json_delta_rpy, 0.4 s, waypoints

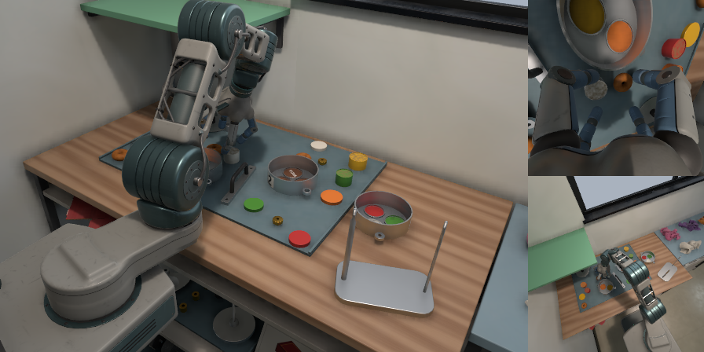R 631 172 78, 1 37 -93, 71 65 26, 80, tips 0 -50 157, 50 0 157, 0 49 158, -50 0 158. Base. Camera -223 -524 667, 70 46 -55, 56 -83 2

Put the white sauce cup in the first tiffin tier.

{"arm": {"position": {"x": 1.1, "y": -0.4, "z": -28.6}, "rotation": {"roll": 0.4, "pitch": 0.3, "yaw": 0.0}, "thumb": {"thumb_x": 0.0, "thumb_y": -0.1, "thumb_z": 0.0}, "index": {"index_x": 0.1, "index_y": 0.0, "index_z": -0.1}, "middle": {"middle_x": 0.0, "middle_y": 0.9, "middle_z": -0.2}, "ring": {"ring_x": -0.1, "ring_y": 0.0, "ring_z": -0.1}}}
